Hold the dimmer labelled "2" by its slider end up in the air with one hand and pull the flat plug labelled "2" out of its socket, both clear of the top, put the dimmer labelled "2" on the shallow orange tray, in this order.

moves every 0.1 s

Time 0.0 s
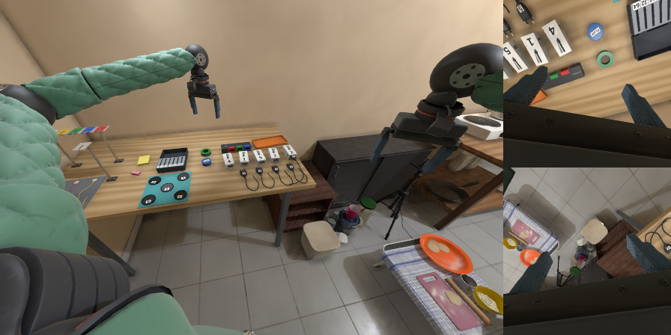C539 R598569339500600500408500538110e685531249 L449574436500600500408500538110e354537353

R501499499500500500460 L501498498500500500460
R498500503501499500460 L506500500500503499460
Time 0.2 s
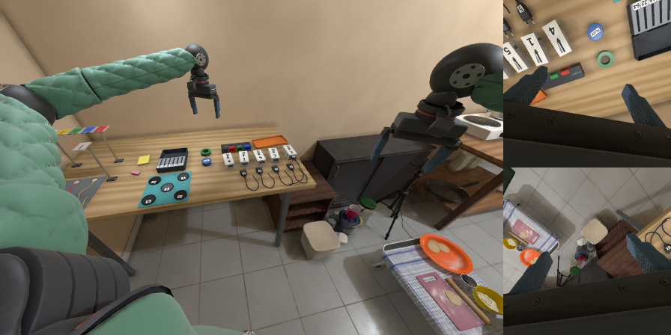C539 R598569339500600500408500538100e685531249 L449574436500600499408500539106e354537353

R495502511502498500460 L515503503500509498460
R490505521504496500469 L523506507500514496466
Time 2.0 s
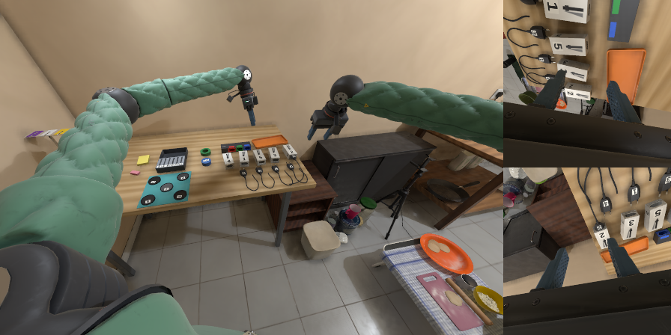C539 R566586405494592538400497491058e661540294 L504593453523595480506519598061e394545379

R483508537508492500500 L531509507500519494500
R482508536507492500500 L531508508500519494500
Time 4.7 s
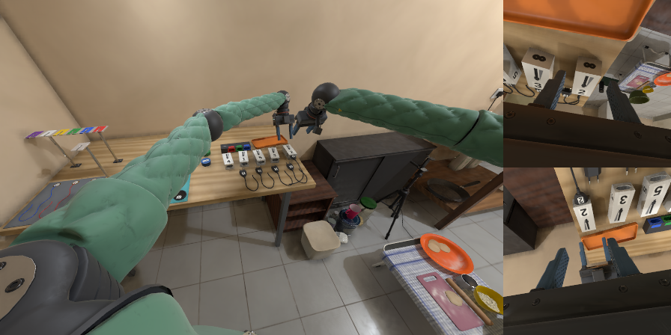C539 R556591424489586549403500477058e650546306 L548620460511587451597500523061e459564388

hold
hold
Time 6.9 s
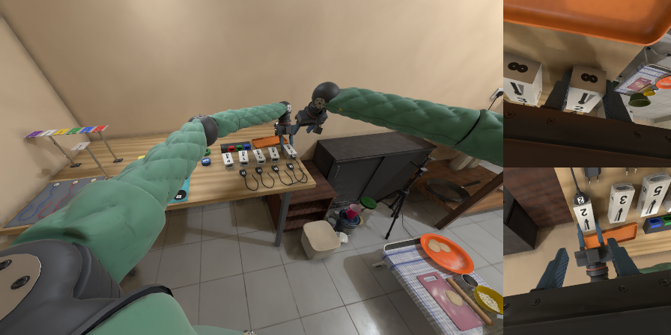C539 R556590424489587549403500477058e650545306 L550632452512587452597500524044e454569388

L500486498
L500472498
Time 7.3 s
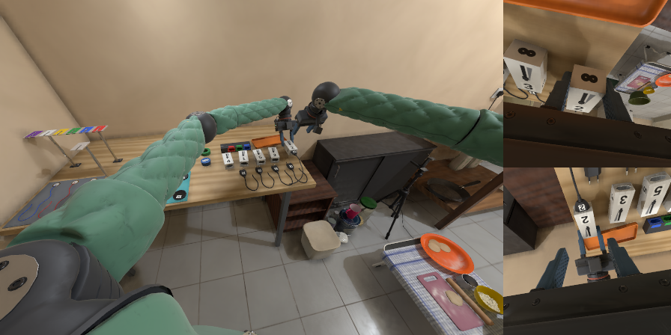C539 R556590424489587549403500477058e650545306 L550623452512587452597500524044e452565388

L501448498e515481500
L500451498e516482500
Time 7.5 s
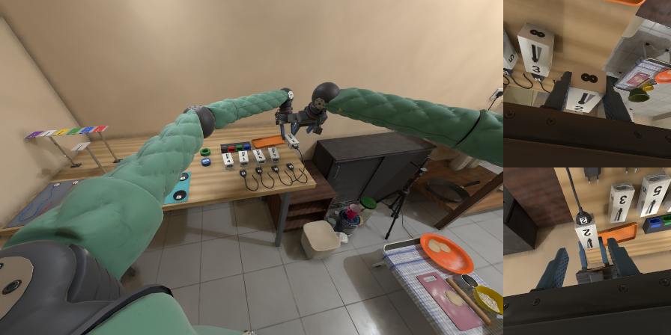C539 R556591424489586549403500477058e650545306 L550613452512587452597500524044e452560389

L500458499
L500470498
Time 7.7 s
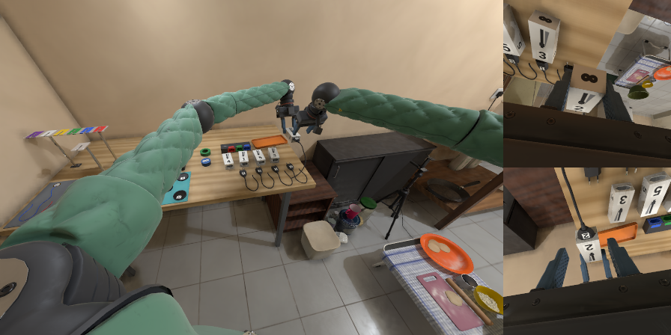C539 R556591424489586549403500477058e650545306 L550604452512587452597500524044e451556389

L501483498
hold
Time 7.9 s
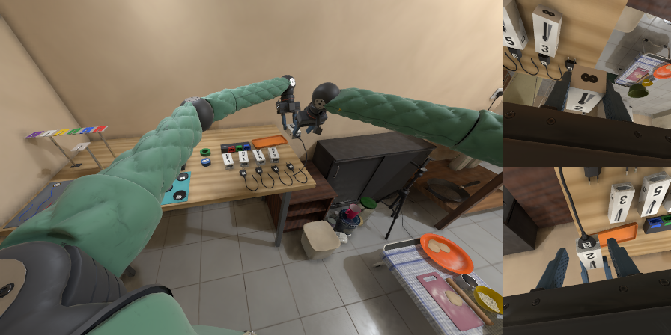C539 R556591424489587549403500477058e650545306 L550600452512587452597500524044e452554389

hold
hold
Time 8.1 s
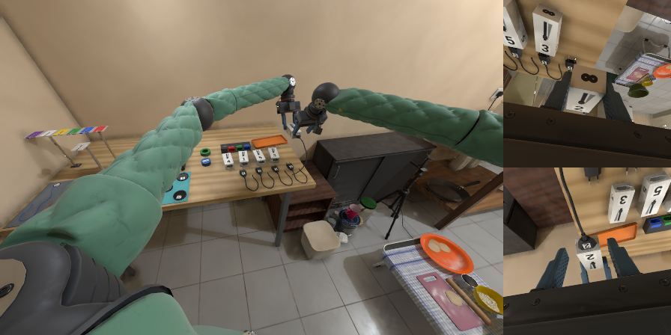C539 R556591424489587549403500477058e650545306 L550600452512587452597500524044e452554389

hold
hold
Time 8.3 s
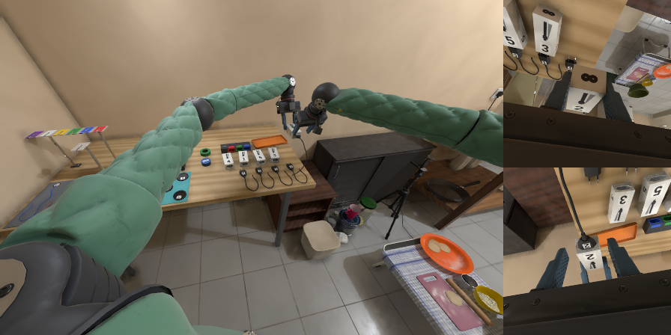C539 R556591424489587549403500477058e650545306 L550600452512587452597500524044e452554389

L500496497
hold
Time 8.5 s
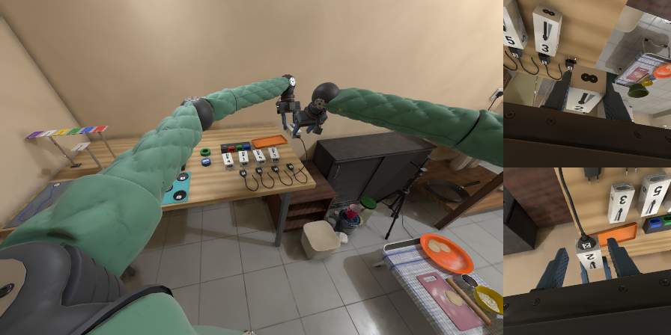C539 R556591424489587549403500477058e650545306 L550600452512587452597500524044e451554389

hold
hold
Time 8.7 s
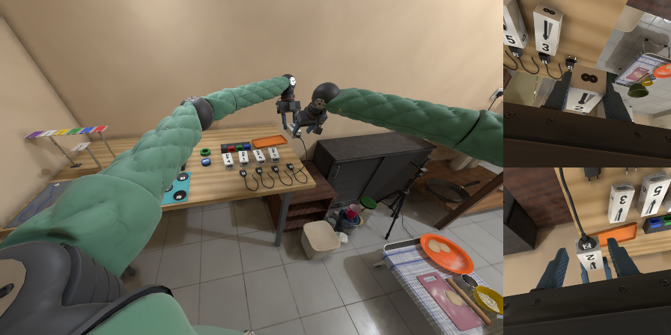C539 R556591424489586549403500477058e650545306 L550600451512587452597500524044e451554389

hold
hold
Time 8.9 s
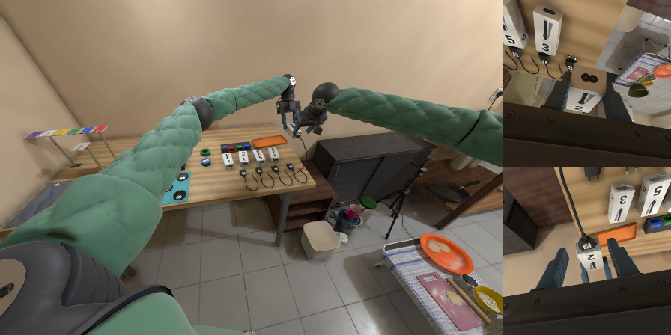C539 R556591424489587549403500477058e650545306 L550600451512587452597500524044e451554389

hold
hold
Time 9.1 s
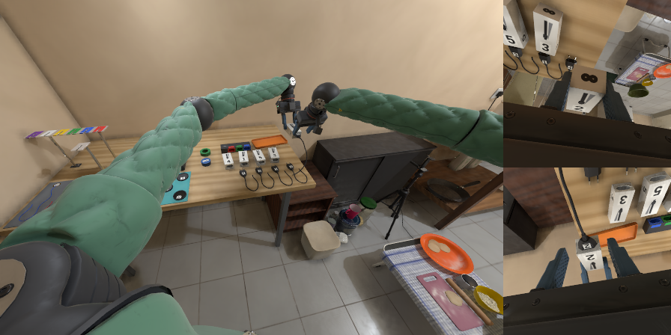C539 R556591424489587549403500477058e650545306 L550600451512587452597500524044e451554389

hold
R501508502500499501483
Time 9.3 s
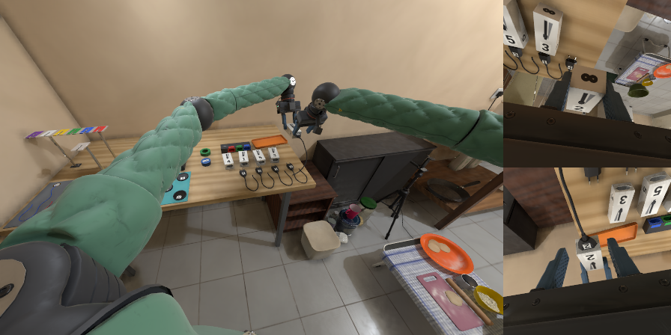C539 R556591425489586549403500477058e650545306 L550600451512587452597500524044e451554389

R501517505
R500521509
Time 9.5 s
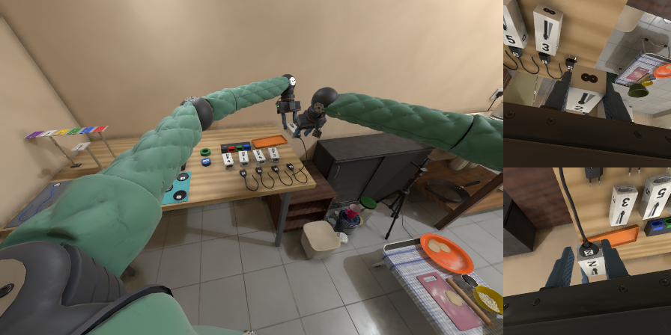C539 R556596426487587549403499476041e650548307 L550600452512587452597500524044e451554389

R498517511500500500500
R497510509
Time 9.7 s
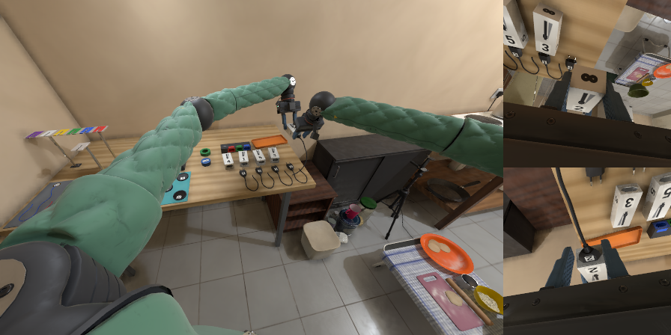C539 R556600429488587548403499476041e648550308 L550600451512587452597500524044e451554389

R497503506
R499498503
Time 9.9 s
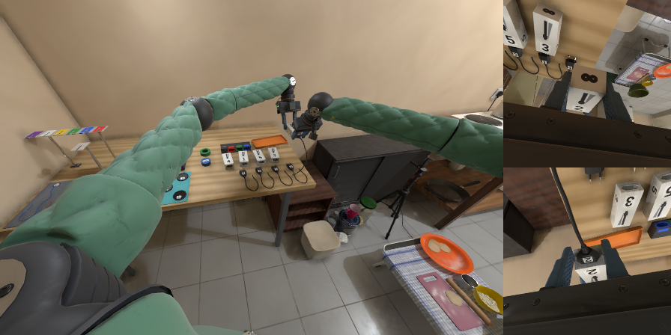C539 R555600430488587548403499476041e647551309 L550600451512587452597500524044e451554389

hold
hold
R501498498500500500460
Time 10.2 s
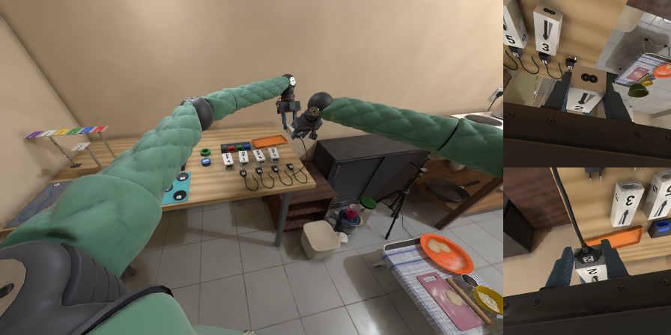C539 R555600430488587548403499476041e647551309 L550600451512587452597500524044e451554389

hold
R500498499
